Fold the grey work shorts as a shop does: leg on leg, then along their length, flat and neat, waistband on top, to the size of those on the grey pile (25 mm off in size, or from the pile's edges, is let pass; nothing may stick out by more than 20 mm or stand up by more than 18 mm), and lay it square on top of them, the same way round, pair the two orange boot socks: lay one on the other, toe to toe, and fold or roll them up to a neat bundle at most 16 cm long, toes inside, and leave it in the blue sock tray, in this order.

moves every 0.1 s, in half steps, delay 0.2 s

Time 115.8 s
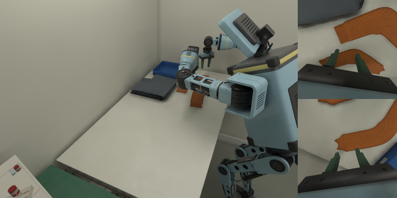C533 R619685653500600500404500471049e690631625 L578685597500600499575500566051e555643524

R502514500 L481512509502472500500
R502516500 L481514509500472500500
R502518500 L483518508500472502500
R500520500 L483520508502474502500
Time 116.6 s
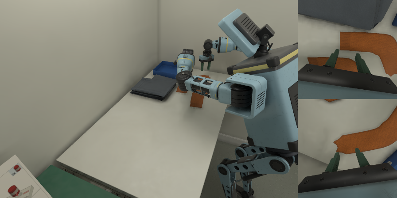C533 R619693653500600500404500471049e690635625 L570693600500600500542500591051e556647525

R502548500 L489554506500484500500
R502532498 L492538503500490500500
R502514500 L496516503e500502498
L500506500e498496498
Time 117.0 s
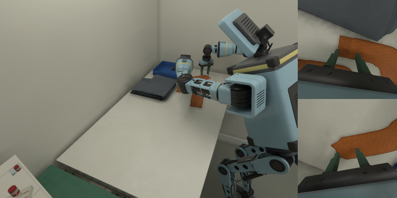C533 R619702653500600499404500471049e690640625 L568703601500600499531500595051e558652525

hold
hold
hold
R500506500 L500504502
R500516500502502502500 L501514504
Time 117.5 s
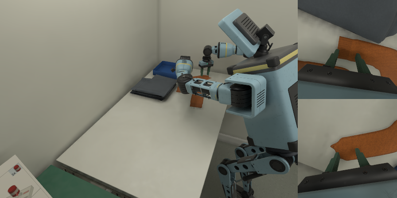C533 R620703653500600500404500471049e690640625 L568704601500600500531500595051e558652525

R500522500 L503524506502500502500
R502524500 L503526506
R502520500 L501520504
R500514500 L500514502
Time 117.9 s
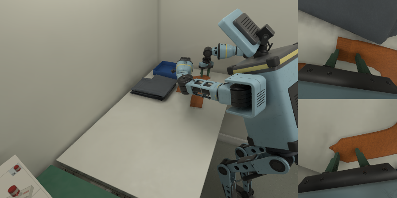C533 R620707653500600501404500472049e691642625 L568708602499600501530500595051e559654525

R500508500 L500508500
L500506500
L498506502500500500497
R500506500 L498508502
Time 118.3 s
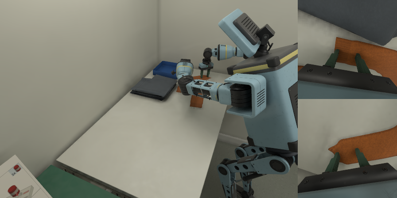C533 R620708653499600501404499472049e691643625 L569710602500600501530499595051e559655525

L500508500
hold
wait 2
L500508500500500500503
R500508500
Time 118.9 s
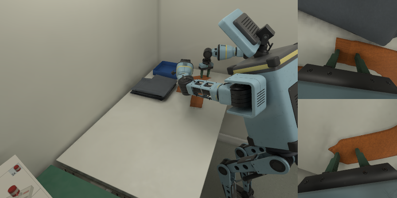C533 R620708653499600501404500472049e691643625 L568711602499600501531499595048e560655525

L498506500500500498497
hold
hold
hold
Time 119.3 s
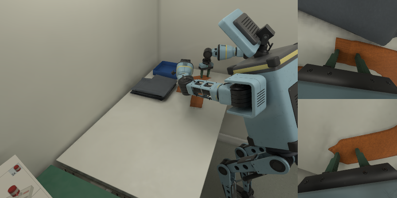C533 R620708653499600501404500472049e691643625 L568711602500600501531499595048e560655525

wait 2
R500508500500500500495 L500508502500500500495
R498506500
R496506499500500498491 L501506504500498500494
R496508499 L501508506
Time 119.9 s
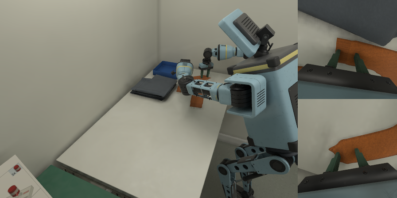C533 R620708653499600501404499472044e691643625 L569711603500600501531499595043e560655525

R496508499500500500496 L501508506500500500494
R494508499 L501506506
R494506499498500500494 L501506508500500500494
R494508499 L501508508
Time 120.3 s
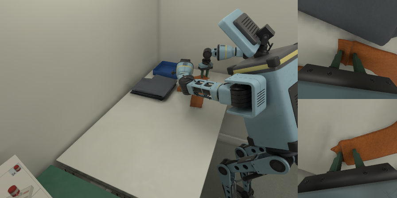C533 R619708653499600501404499472033e690643624 L569711603500600501530500595032e561655526

R496508499500500498494 L501506506500500500494
R496508499 L501506506
R496506499500500500495 L501508506500500500494
R494508499 L501506506
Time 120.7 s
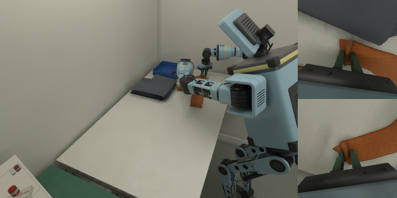C533 R618708653500600501404500472021e688643624 L569711605500600500530500595021e562654528

R496508499500500500494 L501506506500500500495
R494506499 L501508508
R496508499500500498497 L501506508500500500496
R494508499 L501506506
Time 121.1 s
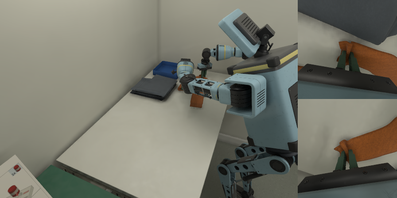C533 R616708652499600501404499472011e688643624 L569711606500600500531500595011e563654529

R496506499500500500495 L501508506
R494508497 L501506506
L501506506
R498508498498498498500 L501508504
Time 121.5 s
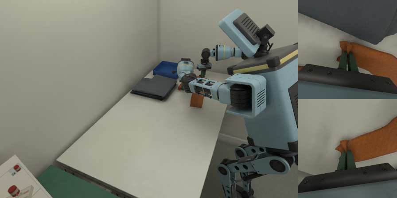C533 R615708652499600501404499472004e687643624 L570711607500600500530500595006e565653530

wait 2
R500506500500500500500
hold
R500508500
hold
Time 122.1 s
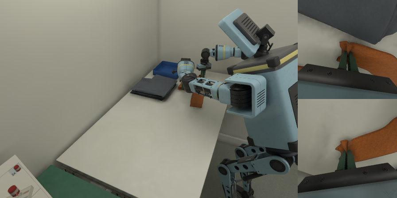C533 R615708652499600501404500472004e686643623 L570711607500600500530500595006e565653530

hold
R500500500 L500498502
R500488500 L500488502
R500470500 L500470500500500500495
R500452500498500498500 L502452498
R500444498 L503444496
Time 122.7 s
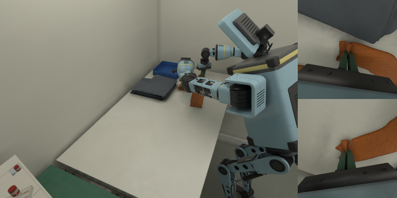C533 R615705652500600500404500472004e687642624 L570708607500600500531500595004e564652530

R501442494 L503442494
R506440487 L506442485
R509440477500498500500 L511440476
R512446470e525468505 L514448468
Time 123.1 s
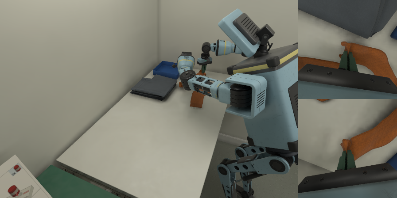C533 R616693651500600500404500471004e688637624 L571695606500600501530500595004e561647529

R514456466 L515458462
R511472462 L513474460498498498500e470498474
R507490459 L509490458e466494470
R502498453500498500500 L504498451500498500500e456484461
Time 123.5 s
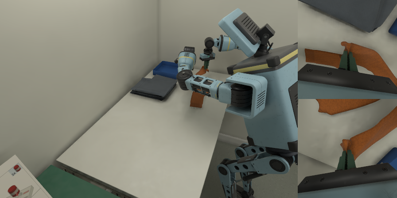C533 R618683643500600500404500471004e693631626 L573686598500600501530499595004e555646524

R499500446 L500500441500498500500e453480454
R496502440 L499504436e457492451
R496504438498498498500 L499506434498498498500e461504451
R498504440498496498500 L501508435e465504452
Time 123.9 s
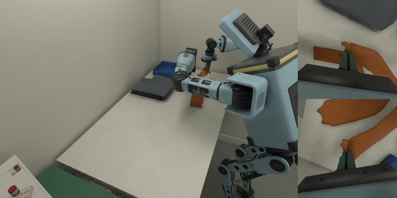C533 R618683632500600501405500470004e695631626 L574685586500600501529499596004e546643514

R501504445 L504506441498498500500e470490458
R508506453 L512506452500498500500e477488467
R515512460 L517512459
R520522467 L520522467
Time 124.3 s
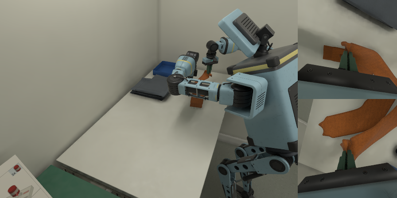C533 R619684620500600500405500468004e695632626 L575687573500600501527500596004e539642505

R522532471 L522534471
R525542474 L525544474
R527546478 L527548478
R522538485 L520538487
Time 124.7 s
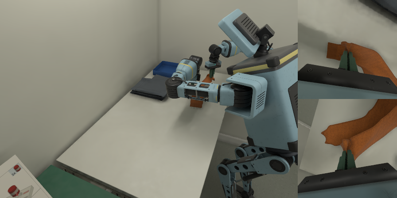C533 R623691613500600500405500468004e699635626 L580693567500600500527500596004e538646502

R515524490 L515524492
R508512497500498500500 L508512497
hold
hold
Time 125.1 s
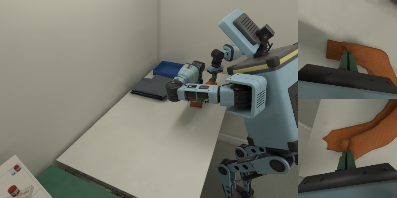C533 R627696611500600500405500468004e702638627 L583699564500600501527499596004e538650501

hold
R503502496e500494500 L503502496
R509506491 L509506489
R516510484 L516512482
R521518479 L519518479498500500500
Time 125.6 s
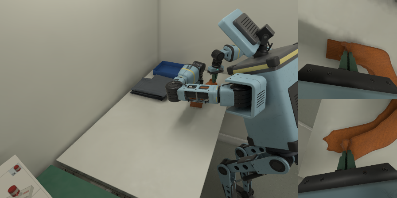C533 R628697610500600500405500468004e703638627 L584700563500600500527500596004e538650501

R522522481 L518522481
R516526486 L514526486
R509528491 L509528491
R503528496 L503528496e499506496
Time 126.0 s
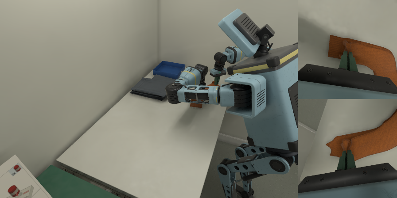C533 R632701606500600500405500468004e706640627 L588704559500600500527500596004e539653500

R502522500502500502500 L500522498
R500514500 L498514500
R500508500500500500500 L500508500
hold
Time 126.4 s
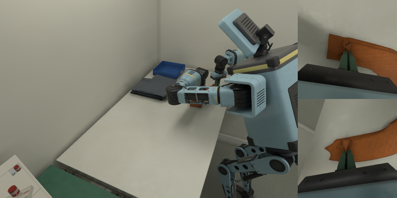C533 R632706606500600500405500468004e706643626 L589709559500600500527500596004e539655499

hold
hold
R506500501500500500510 L497504494500500500510
R513500504500500500516 L497504490500500500517
R513500504 L496504488
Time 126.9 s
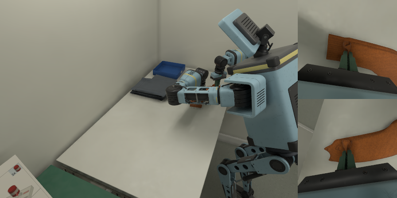C533 R632707606500600500405500468005e706643626 L589709559500600500527500596004e538655499

R513500504500500500510 L498504488500500500510
R511500505 L496504488
R510500503500500500510 L497504490500500500510
R508500503 L497504490
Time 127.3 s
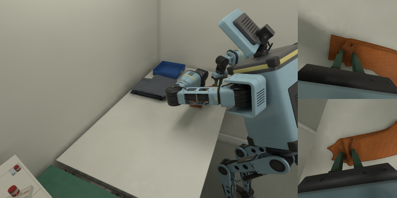C533 R635707607500600500405500468030e709643626 L588709556500600500527500596030e537655497

R506500503500500500510 L499504492500500500511
R504500501 L499504492
L499502494
R502494500 L499496494
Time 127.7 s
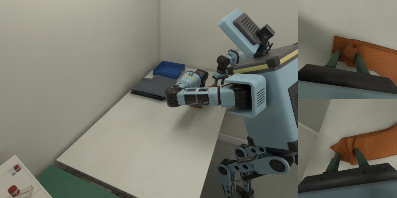C533 R637707607500600500405500468050e711643626 L587709555500600501527499596050e537655495

R500486500 L499486494
R500474500 L499472496
R498464500500500500503 L499462496498500500503
R498458502e500474502 L499454496
